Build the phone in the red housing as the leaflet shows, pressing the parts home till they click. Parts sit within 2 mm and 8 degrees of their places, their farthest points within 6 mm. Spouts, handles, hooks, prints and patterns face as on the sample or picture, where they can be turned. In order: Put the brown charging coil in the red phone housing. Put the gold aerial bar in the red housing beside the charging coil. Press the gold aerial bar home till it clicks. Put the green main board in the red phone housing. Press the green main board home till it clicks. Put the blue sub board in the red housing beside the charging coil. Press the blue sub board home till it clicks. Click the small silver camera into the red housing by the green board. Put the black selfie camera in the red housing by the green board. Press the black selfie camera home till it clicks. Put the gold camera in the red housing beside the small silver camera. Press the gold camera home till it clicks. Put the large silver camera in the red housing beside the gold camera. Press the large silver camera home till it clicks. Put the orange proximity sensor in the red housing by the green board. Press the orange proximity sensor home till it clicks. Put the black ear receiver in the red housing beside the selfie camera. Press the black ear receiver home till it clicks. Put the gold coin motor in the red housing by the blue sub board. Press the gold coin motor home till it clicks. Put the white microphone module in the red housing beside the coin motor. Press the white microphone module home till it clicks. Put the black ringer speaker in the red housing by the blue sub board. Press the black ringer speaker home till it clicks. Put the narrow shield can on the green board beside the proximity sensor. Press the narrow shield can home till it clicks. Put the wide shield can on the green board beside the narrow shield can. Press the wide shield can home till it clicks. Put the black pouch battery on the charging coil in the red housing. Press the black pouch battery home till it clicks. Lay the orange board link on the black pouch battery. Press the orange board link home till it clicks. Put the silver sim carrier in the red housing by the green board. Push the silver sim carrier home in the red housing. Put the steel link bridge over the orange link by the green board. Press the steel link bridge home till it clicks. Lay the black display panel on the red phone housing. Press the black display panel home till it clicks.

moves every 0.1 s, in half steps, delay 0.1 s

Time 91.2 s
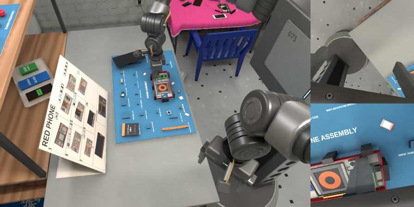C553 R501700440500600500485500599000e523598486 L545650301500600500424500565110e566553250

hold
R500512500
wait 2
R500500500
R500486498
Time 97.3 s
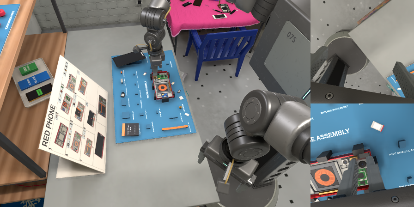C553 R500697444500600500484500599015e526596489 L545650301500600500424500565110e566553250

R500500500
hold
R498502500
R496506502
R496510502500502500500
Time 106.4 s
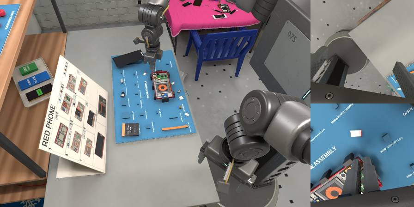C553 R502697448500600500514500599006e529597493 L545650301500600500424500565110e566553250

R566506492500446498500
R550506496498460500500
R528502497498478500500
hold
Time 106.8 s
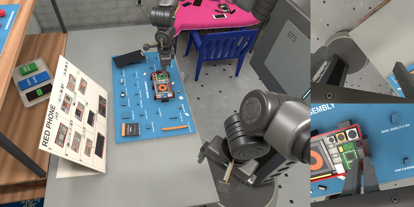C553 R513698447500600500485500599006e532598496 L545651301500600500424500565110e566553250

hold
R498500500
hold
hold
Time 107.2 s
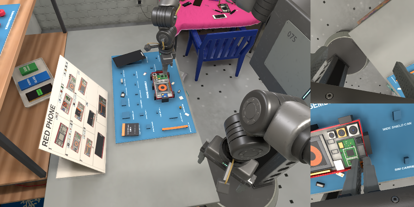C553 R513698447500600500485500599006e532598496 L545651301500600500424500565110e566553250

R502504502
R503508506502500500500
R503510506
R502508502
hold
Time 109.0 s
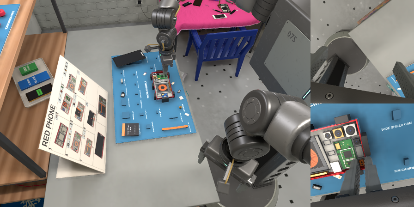C553 R513700448500600500485500599010e532599496 L545651301500600500424500565110e566553250

R499498490
hold
R500500496
R500504498
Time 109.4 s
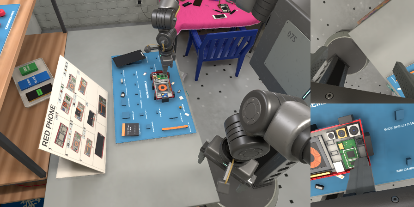C553 R513699447500600501485500599000e531599495 L545651301500600500424500565110e566553250

R500510500
R500512500
R500512500
R500510500
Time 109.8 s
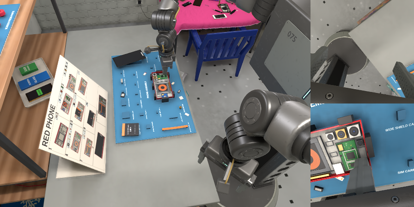C553 R513701447500600500485500599000e531600495 L545650301500600500424500565110e566553250

R500512500
hold
R500512500498500500500
hold
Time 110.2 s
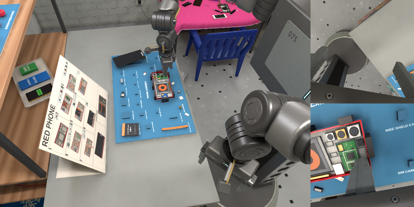C553 R513701447500600501485499599000e531600495 L545650301500600500424500565110e566553250

hold
R500496500
R504484498500502500500
R512476483500512500500e495482494 Le500500500
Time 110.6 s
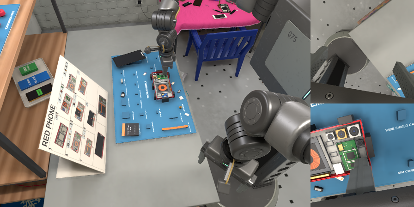C553 R513700446500600500485500599000e531600495 L545651301500600500424500565110e566553250

R526474465500524500528
R541482439500538500500
R554490423500550500500
R561498415500556500500
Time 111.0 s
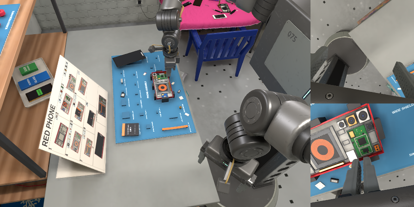C553 R520696437500600500508500600020e526598489 L545650301500600500424500565110e566553250

R559506417500556500500
R550526430500546498500e448524417
R538542445500536498500e460536432
R523536469500522500500e477530458
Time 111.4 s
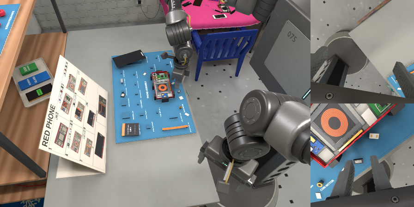C553 R530700423500600501538499592028e516603474 L545651301500600500424500565110e566553250

Re490514485
hold
hold
R500500500
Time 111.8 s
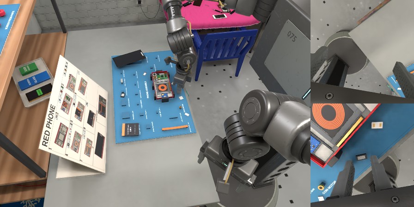C553 R531703421500600500542500591028e515605472 L545651301500600500424500565110e565553250

R500502500
R500508500
R500512500
R500514500
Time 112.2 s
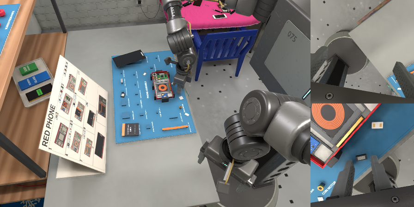C553 R531704421500600500542500591028e515606472 L545651301500600500424500565110e566553250

R498512500
R500510500
hold
hold
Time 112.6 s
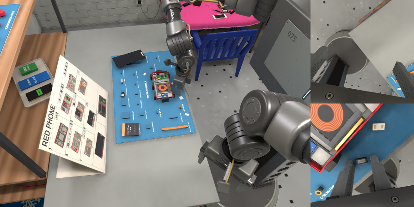C553 R531706421500600500542500591028e515607472 L545651301500600500424500565110e566553250

R500500500
R500500500500500498484
hold
hold
hold
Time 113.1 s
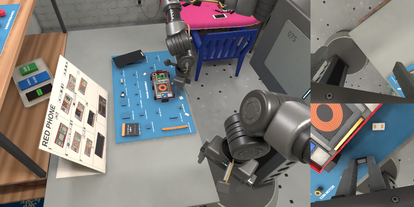C553 R531706421501600500542500591017e515607472 L545651301500600500424500565110e566553250

hold
R500500500500500500493
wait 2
R500492500
R500482500
R500462500
R498450502500504500500
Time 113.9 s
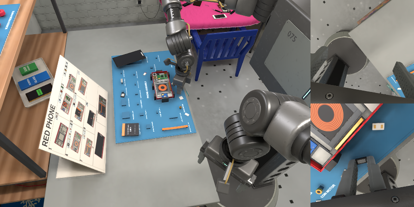C553 R531704421501600500542500591017e515605472 L545651301500600500424500565110e566553250

R486458518500520500500
R470478536500540500500
R448492558500564500500e538482568
R436496572500582500500e548484571
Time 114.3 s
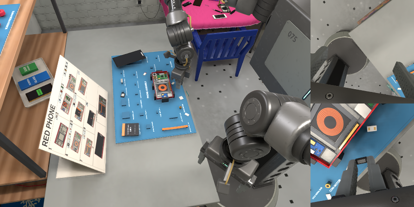C553 R527697425501600500557500582017e519599480 L545651301500600500424500565110e566553250

R429500581500592502500e550488569
R431504580500592502500
R440506569500578500500
R453504550500558500500
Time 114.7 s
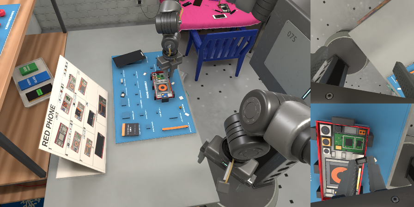C553 R514697440500600500594500535017e529598492 L545650301500600500424500565110e566553250

R473504529502534500500
hold
hold
hold
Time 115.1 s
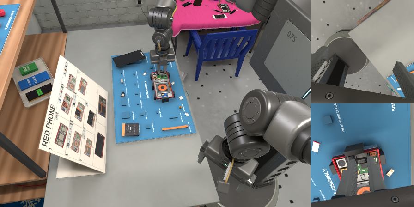C553 R509698446500600500599500515017e530599494 L545650301500600500424500565110e566553250

hold
R500506500
R500510502
R500514502
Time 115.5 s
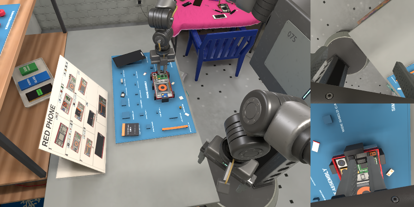C553 R509699446500600500599500516017e530599494 L545650301500600500424500565110e566553250

R502512502
R502508502
R500504502498500500510
R500500500500500500504
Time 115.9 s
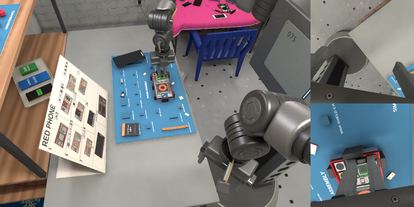C553 R509701446500600500599500516017e530600494 L545651301500600500424500565110e566553250

hold
R500496498
R500494500
R500494500
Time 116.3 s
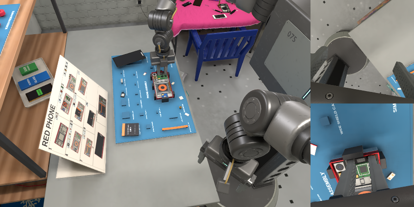C553 R509701446500600500599500516021e530600494 L545651301500600500424500565110e566553250

hold
hold
R500500500500500500478
hold
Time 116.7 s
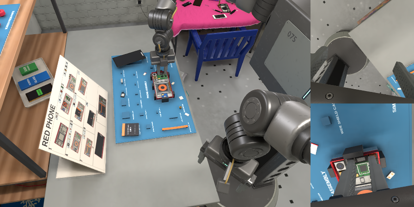C553 R509700446500600500599500516021e530600494 L545651301500600500424500565110e566553250

hold
hold
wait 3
R500504500
R500508500
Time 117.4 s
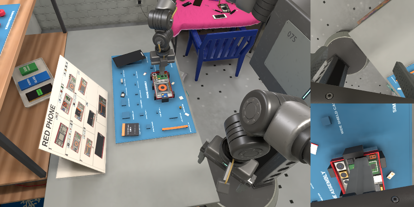C553 R509700446500600500599500516000e530600494 L545651301500600500424500565110e566553250

R500512500
R500510500
R500512500
R500512500
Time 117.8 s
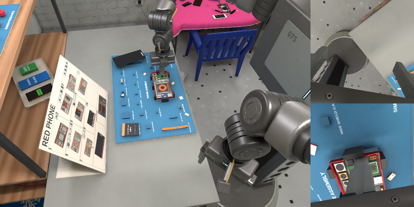C553 R509701446500600500599500516000e530600494 L545650301500600500424500565110e566553250

hold
R500512500498500500500
hold
hold
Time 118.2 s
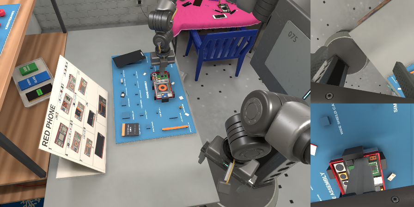C553 R509701446500600500599500516000e530601494 L545651301500600500424500565110e566553250

R500498500
R502484498
R505476487500488500500
R511476473500474500520e488480485
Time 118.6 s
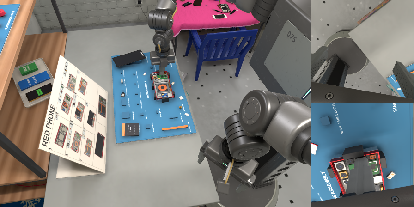C553 R509699445500600500598500518000e530600494 L545651301500600500424500565110e566553250

R523484451500456500500
R529488434500442500500
R533490420500428500500
R536492411500418500500
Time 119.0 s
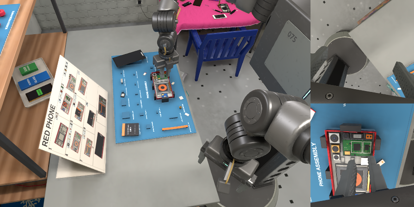C553 R514696436500600500589500546020e526598489 L545650301500600500424500565110e566553250

R541496403500412500500e441496410
R544498396500406500500
R543502398500408500500
R539504403500412500500
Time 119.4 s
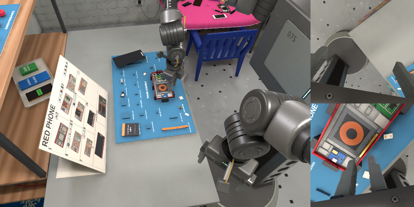C553 R522696415500600500541500591020e512598467 L545650301500600500424500565110e566553250

R536510413500420500500
R534516424500430500500
R525522441500446500500e479518424
R519526456500462498500
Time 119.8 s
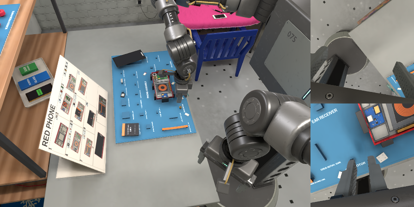C553 R529698400500600500494500600020e507601448 L545651301500600500424500565110e566553250

R509520477500480500500
hold
R500502500498498500500
hold
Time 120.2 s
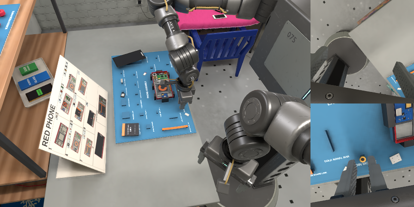C553 R530701396500600500484500599020e506603444 L545650301500600500424500565110e566553250

hold
hold
R500506500
R500512500
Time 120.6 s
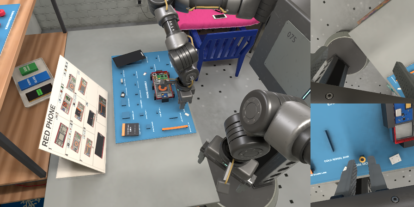C553 R530701397500600500484500599020e506603445 L545651301500600500424500565110e566553250

R500516502
R498516500
hold
R500504500
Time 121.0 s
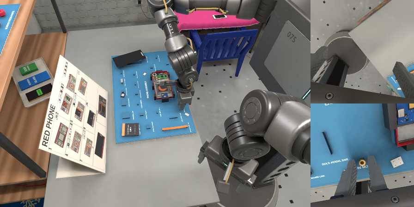C553 R530704397500600500484500599020e506606445 L545651301500600500424500565110e566553250

hold
R502500502500502500488
hold
R500500500
hold
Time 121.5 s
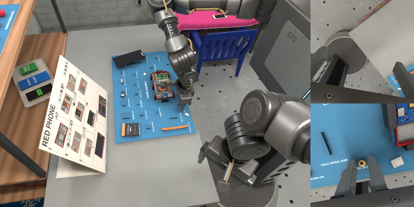C553 R530704397500600500485500599020e506606445 L545651301500600500424500565110e566553250

hold
hold
hold
R500500500500498500496
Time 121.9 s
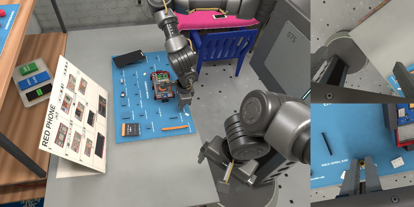C553 R530704397500600500485500599010e506606445 L545651301500600500424500565110e566553250

hold
hold
R500490500500502500504
R498480502
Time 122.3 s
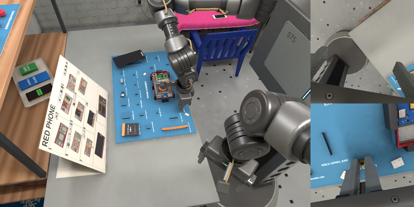C553 R530704397500600500485500599010e506606445 L545651301500600500424500565110e566553250

R485466512
R466460522
R442468537
R427484547
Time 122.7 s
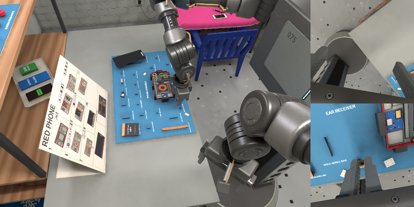C553 R524697400500600500485500599010e507600451 L545651301500600500424500565110e566553250

R420498554e517484562
R419504552
R433506544
R449506532
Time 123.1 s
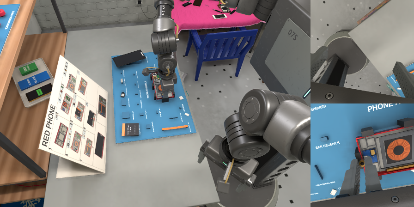C553 R509697410501600500485501599010e511598463 L545651301500600500424500565110e565552250

R472502517
R487500508
hold
hold
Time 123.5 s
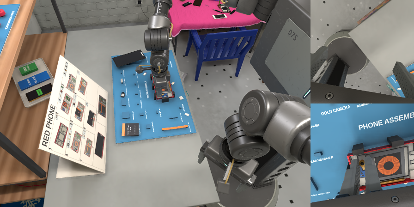C553 R505698412500600500485500599010e511598465 L545651301500600500424500565110e565552250

hold
R502506500
R502512500
R500516500502498500500
R500516498
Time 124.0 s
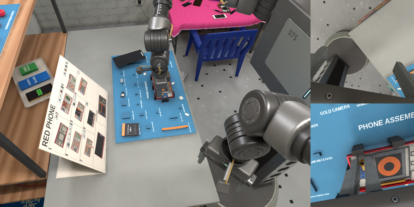C553 R505700412500600500485500599010e511599464 L545650301500600500424500565110e565552250

hold
R502506500500500500510
R500500500500500500505
hold
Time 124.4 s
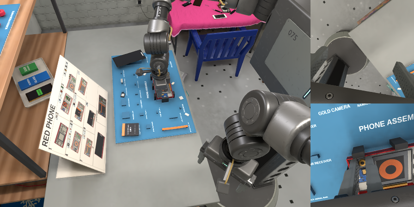C553 R505701412500600501484499599020e511600463 L545651301500600500424500565110e565552250

hold
R500498500
R500494500
R500492500
R500492500
